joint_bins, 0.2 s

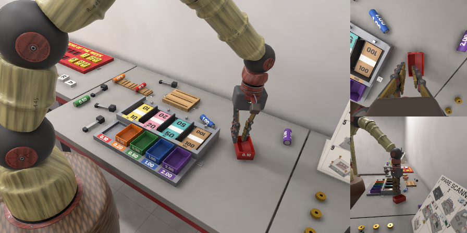R joints 6 19 27 85 0 48 -64, 634 -59 67, 0 0 -100, 85 -53 0, 19. Torso joints 191. Base. Camera 93 -507 630, 43 68 -60, 86 -51 4

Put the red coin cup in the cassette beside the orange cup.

127 132 130 127 128 124 129 37 128 128 128 128
